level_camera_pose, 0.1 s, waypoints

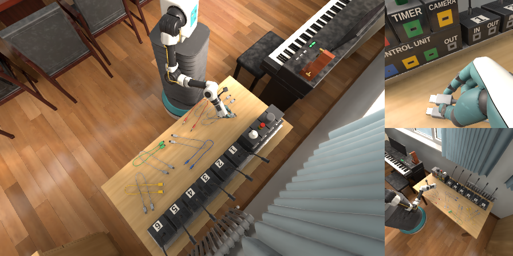R 262 1141 521, 71 71 2, 4 -1 -100, 4, tips 13 33 124, 15 60 126, 6 45 63, -10 41 56, -22 42 51. Base. Camera 1199, 0 94 35, 100 0 0
R565785380571571502504499400004t500500500i500500500m500500500r500500500l500500500 B500500500

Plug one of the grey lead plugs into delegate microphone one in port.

R556785378570571490487499401000t504526490i505475489r500502499 B500501500
